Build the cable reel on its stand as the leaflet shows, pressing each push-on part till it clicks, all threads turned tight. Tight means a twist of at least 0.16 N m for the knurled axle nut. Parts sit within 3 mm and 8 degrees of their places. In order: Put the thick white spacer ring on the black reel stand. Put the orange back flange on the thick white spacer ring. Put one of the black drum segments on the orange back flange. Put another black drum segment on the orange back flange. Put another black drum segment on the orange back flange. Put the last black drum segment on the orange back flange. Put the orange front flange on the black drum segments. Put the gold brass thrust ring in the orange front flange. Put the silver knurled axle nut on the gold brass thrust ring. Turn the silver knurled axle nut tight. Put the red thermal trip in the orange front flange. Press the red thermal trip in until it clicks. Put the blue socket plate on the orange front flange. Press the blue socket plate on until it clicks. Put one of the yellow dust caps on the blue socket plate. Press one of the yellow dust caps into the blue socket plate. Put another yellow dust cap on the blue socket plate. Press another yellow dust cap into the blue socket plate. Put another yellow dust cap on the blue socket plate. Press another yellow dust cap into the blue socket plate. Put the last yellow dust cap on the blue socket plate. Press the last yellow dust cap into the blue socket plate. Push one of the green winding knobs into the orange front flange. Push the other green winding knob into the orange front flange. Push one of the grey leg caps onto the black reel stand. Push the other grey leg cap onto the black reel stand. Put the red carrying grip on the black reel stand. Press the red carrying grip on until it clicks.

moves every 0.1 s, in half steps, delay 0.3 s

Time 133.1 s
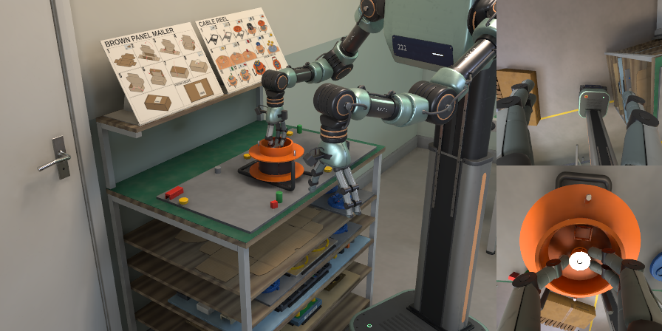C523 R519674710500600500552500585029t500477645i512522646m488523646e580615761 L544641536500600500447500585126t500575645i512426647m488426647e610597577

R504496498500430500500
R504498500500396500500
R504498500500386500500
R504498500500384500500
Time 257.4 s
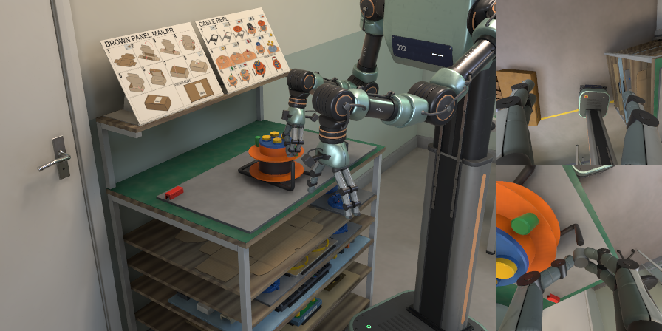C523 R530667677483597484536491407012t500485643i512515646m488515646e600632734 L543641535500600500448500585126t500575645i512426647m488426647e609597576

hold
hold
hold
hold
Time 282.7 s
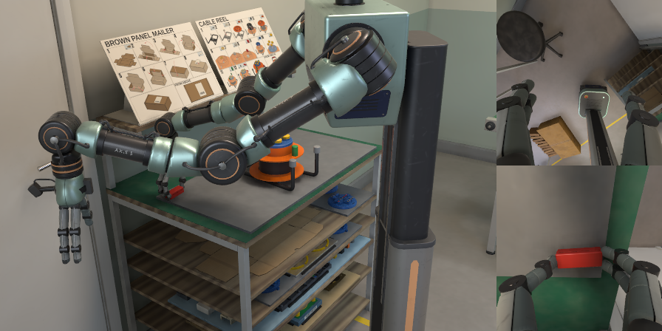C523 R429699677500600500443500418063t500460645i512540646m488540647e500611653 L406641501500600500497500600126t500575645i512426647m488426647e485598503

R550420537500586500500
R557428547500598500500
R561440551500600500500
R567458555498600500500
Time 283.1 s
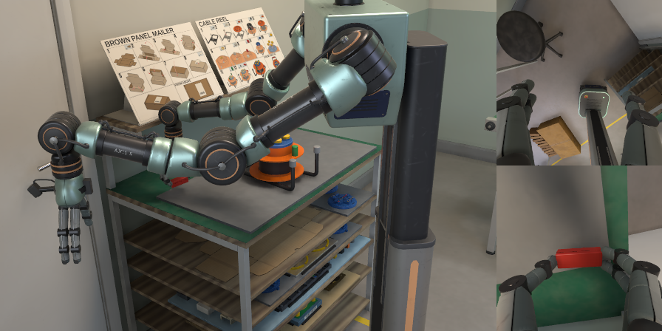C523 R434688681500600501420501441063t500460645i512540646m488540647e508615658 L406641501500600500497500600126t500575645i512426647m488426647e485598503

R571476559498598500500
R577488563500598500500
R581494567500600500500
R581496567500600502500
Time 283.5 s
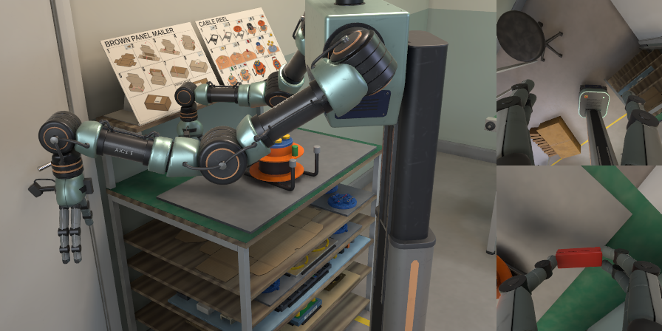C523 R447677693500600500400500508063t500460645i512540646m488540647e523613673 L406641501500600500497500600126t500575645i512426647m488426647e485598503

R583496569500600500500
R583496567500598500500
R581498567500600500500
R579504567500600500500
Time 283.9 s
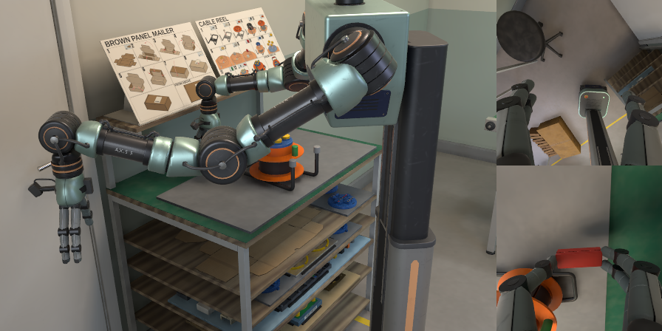C523 R463676707500600500430500572063t500460645i512540646m488540647e538604687 L406641501500600500497500600126t500575645i512426647m488426647e485597503

R575512561500598500500
R567532555500598500500
R559552549500596500500
R548560535500582502500
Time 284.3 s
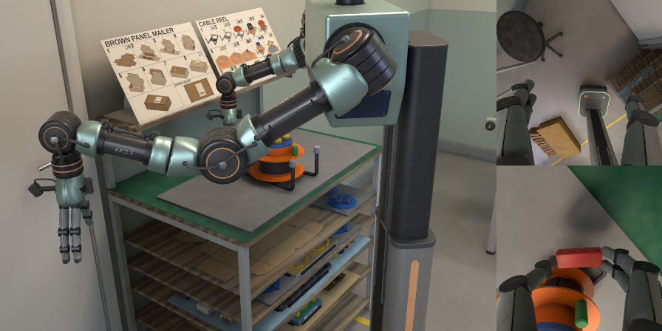C523 R479677722500600500495500600063t500460645i512540646m488540647e548588697 L406641501500600500497500600126t500575645i512426647m488426647e484597503

R536556524502562500500
R522534512502534500500
R508510502502512500500
hold
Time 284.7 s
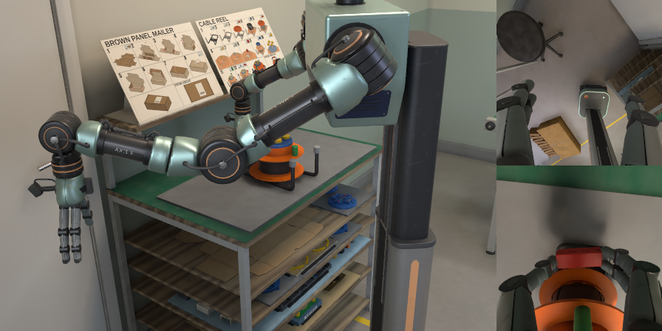C523 R491688731500600499556501583063t500460645i512540646m488540647e551589697 L406641501500600500497500600126t500575645i512426647m488426647e484597503

hold
hold
R502496498
hold
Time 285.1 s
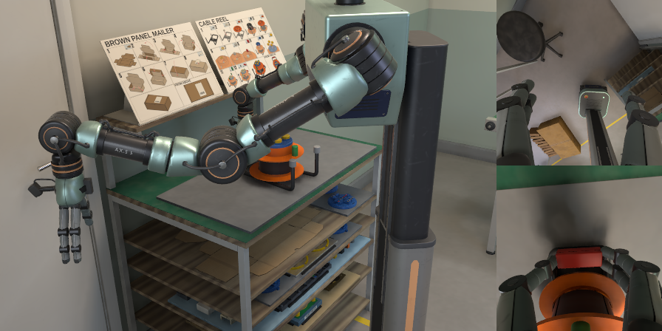C523 R492692733500600500564500577063t500460645i512540646m488540647e551594695 L406641501500600500497500600126t500575645i512426647m488426647e484597503

hold
R500510498
R500522498502500498500
R500526496
R500520498
R502512498502500500500
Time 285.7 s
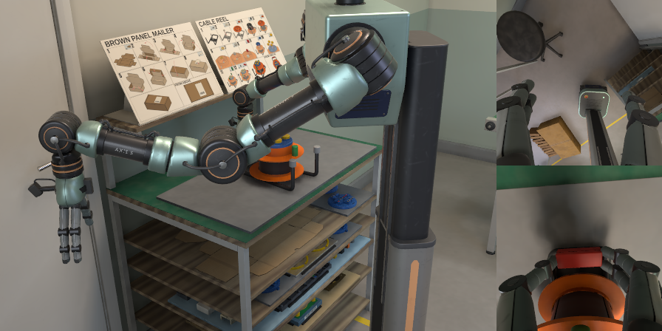C523 R492693733500600500564500577063t500460645i512540646m488540647e550595694 L406641501500600500497500600126t500575645i512426647m488426647e484597503

hold
hold
hold
hold
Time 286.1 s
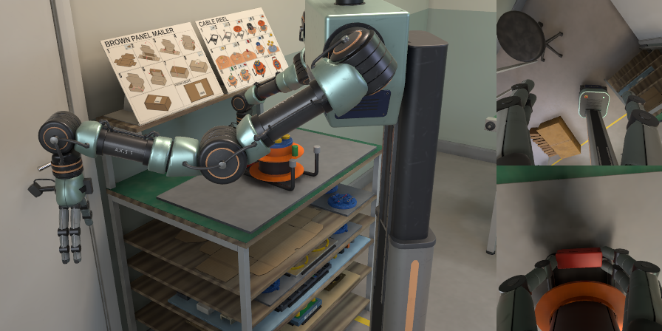C523 R492697732501600501564498577063t500460645i512540646m488540647e548600691 L406641501500600500497500600126t500575645i512426647m488426647e484597503

hold
hold
R502498498
hold
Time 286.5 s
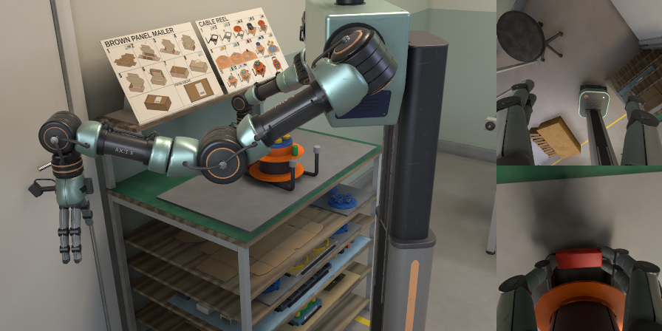C523 R492697733501600502564498577063t500460645i512539646m488540647e548600691 L406641501500600500497500600126t500575645i512426647m488426647e484597503

hold
Rt500509499i500492499m500493499
Rt500501500i500499500m500500501
Rt500499500i500502500m500501500
Rt500498500i500503500m500503500
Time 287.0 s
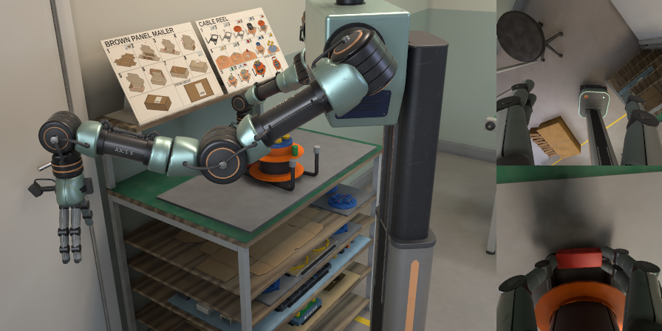C523 R492697732501600502564498577063t500460645i512540646m488540647e548600691 L406641501500600500497500600126t500575645i512426647m488426647e484597503

Rt500497500i500504500m500504500
Rt500496500i500504500
Ri500502500
Ri500501500
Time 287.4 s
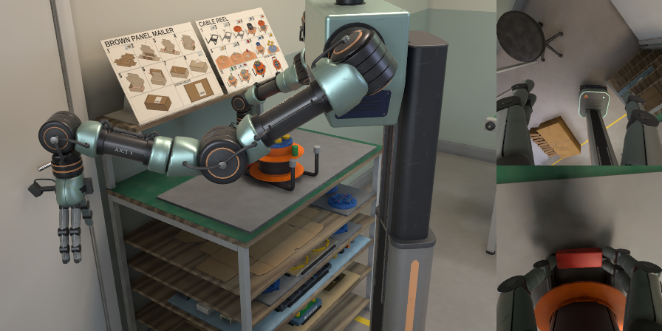C523 R492698733501600502564498577068t500457645i512542646m488542647e548600691 L406641501500600500497500600126t500575645i512426647m488426647e484597503

R502490498
R502478498
R502476498t500509500i500491500m500492500
Rt500512500i500488500m500488500
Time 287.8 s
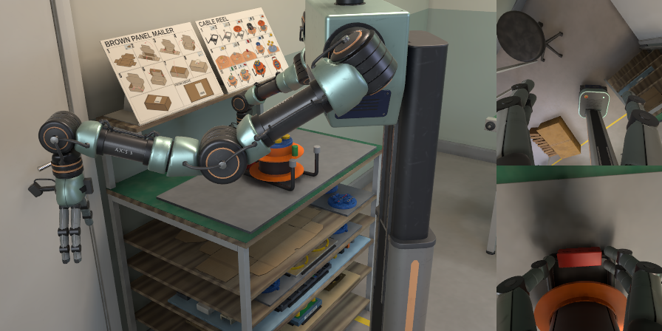C523 R492697732501600502564498577073t500454645i512545646m488545647e548600691 L406641501500600500497500600126t500575645i512426647m488426647e484597503

Rt500512500i500488500m500488500
R502496498498500502500t500502500i500498500m500499500
Rt500507499i500494499m500494499
Rt500502500i500499500m500498500
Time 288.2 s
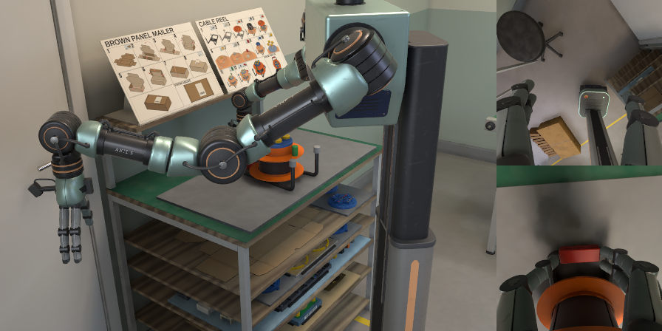C523 R492695732501600502564498577057t500463646i512536647m488537647e549597692 L406641501500600500497500600126t500575645i512426647m488426647e484597503

R504498498t500508499i500494500m500493499
Rt500501500i500498500m500498500
Rt500506499i500495499m500495499
R502498496498500500500t500498500i500501500m500501500
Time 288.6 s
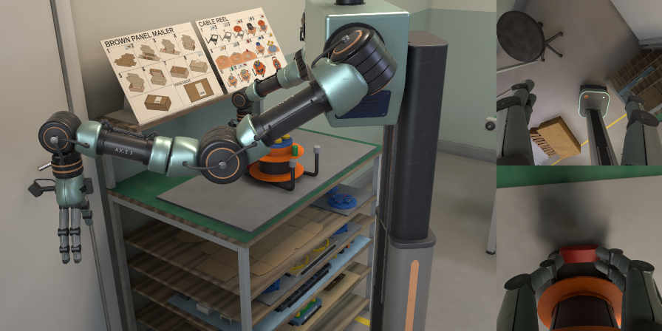C523 R491694732500600501564499577046t500468645i512532646m488532647e549597693 L406641501500600500497500600126t500575645i512426647m488426647e484597503

R502506496m500501500
R502516498t500497501i500502501
R504524498
R502530496500498502500
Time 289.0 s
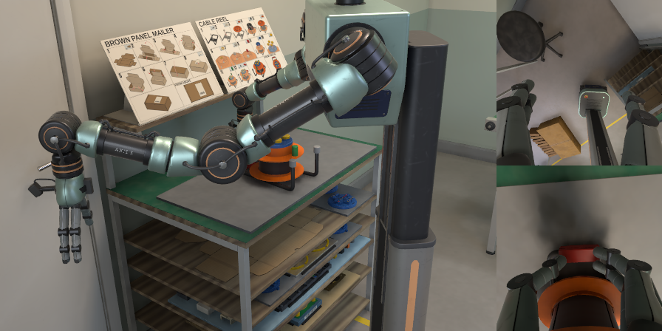C523 R492695732500600500564500577040t500471645i512529646m488529646e549597692 L406641501500600500497500600126t500575645i512426647m488426647e484597503

R502534496m500501501
R502534498m500502502
Ri500501502
hold
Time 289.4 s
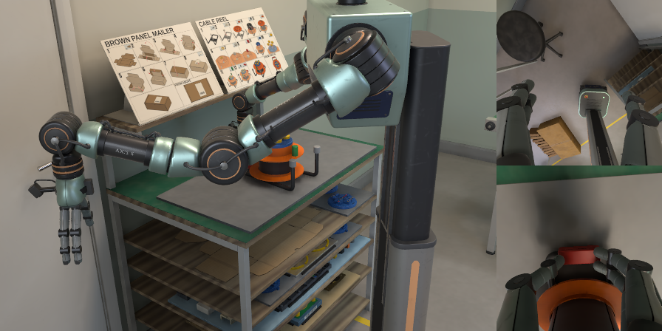C523 R492696732500600501563499578043t500469645i512529645m488529645e547600691 L407641500500600500497500600126t500575645i512426647m488426647e484597503

Rt500499501m500502503
R504522500496500502500t500493501i500507503m500508503
R504502500t500492501i500508503m500509503
R498486496t500491500i500509502m500510502
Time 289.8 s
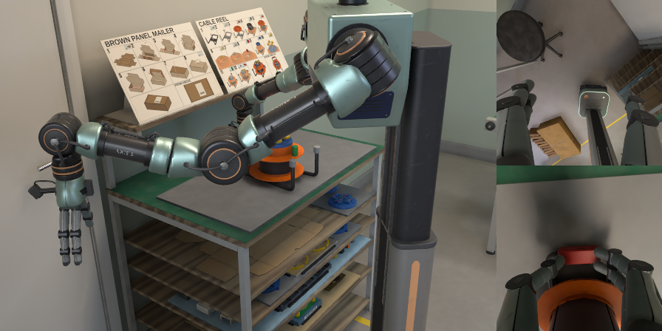C523 R492696732501600502563498577043t500470645i512530645m488529645e546600690 L407641500500600500497500600126t500575645i512426647m488426647e484597503

R490472490t500496500i500509501m500509502
R468460470t500501500i500503500m500502500
R445452447i500498499m500498499
R427450431t500494500i500505499m500504499
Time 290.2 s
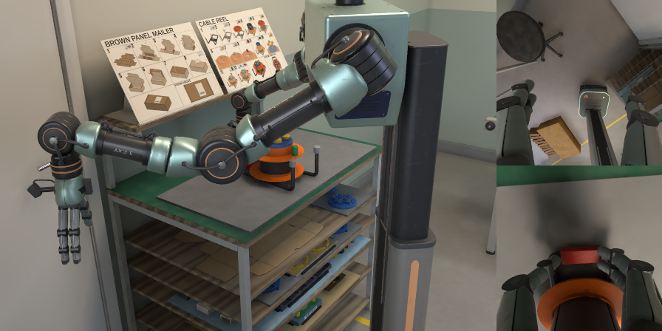C523 R490695732501600500563499577058t500462646i512536648m488537648e548598692 L406641501500600500497500600126t500575645i512426647m488426647e484597503

R421452425i500505499
R429456421m500505499
R441452413
R467450406
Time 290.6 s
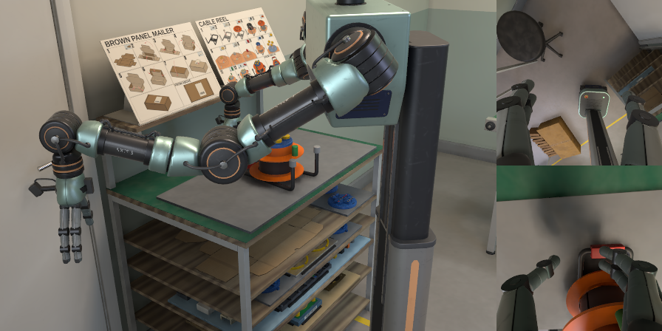C523 R478686721500600500563500578062t500460646i512539647m488539647e547596693 L406641501500600500497500600126t500575645i512426647m488426647e484597503

R489448396
R509450392
R523454394
R529458398
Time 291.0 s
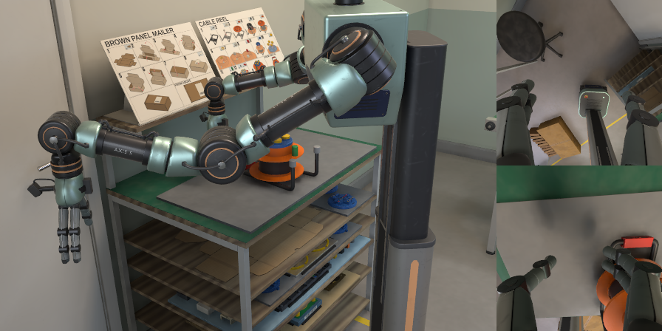C523 R467676702500600500563500577069t500456646i512543647m488543647e544599691 L406641501500600500497500600126t500575645i512426647m488426647e484597503

R527462410
R521474438
R510486470
R504496492
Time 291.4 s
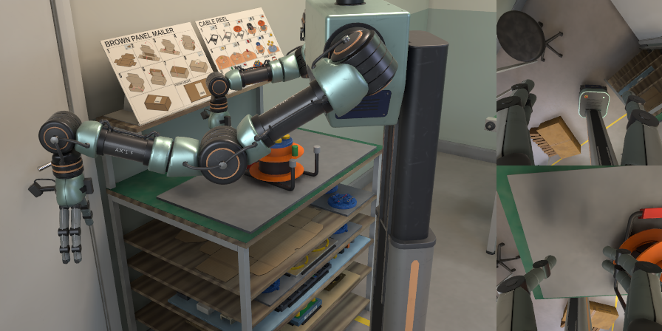C523 R472667681500600501563500577069t500456646i512543647m488543646e549595694 L406641501500600500497500600126t500575645i512426647m488426647e484597503

hold
hold
hold
hold
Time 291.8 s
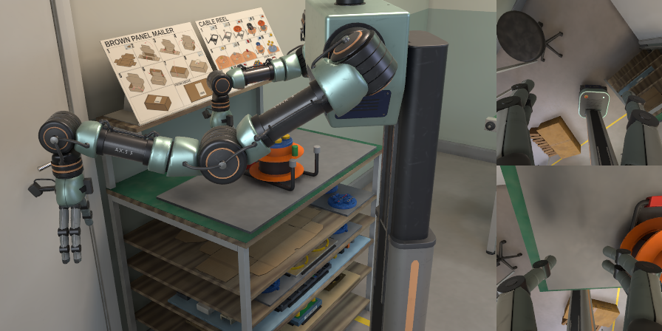C523 R473665675500600500563500577069t500456646i512543647m488543646e550595694 L406641501500600500497500600126t500575645i512426647m488426647e484597503

hold
hold
hold
hold
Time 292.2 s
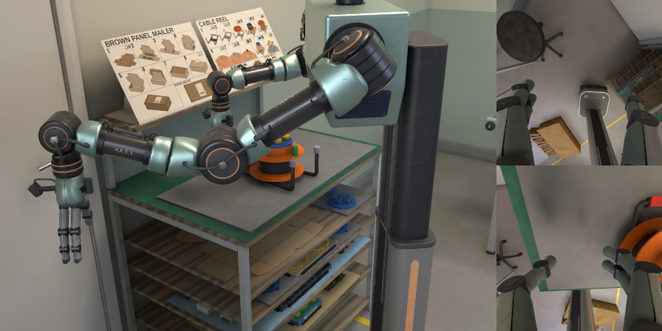C523 R473665675500600500563500577069t500456646i512543647m488543646e550595694 L406641501500600500497500600126t500575645i512426647m488426647e484597503

hold
hold
hold
hold
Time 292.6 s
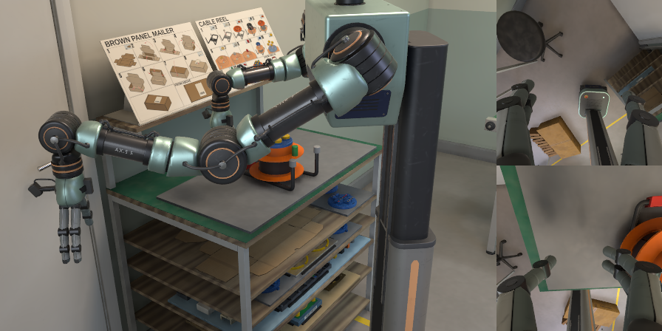C523 R473665675500600500563500577069t500456646i512543647m488543646e550595694 L406641501500600500497500600126t500575645i512426647m488426647e484597503

done
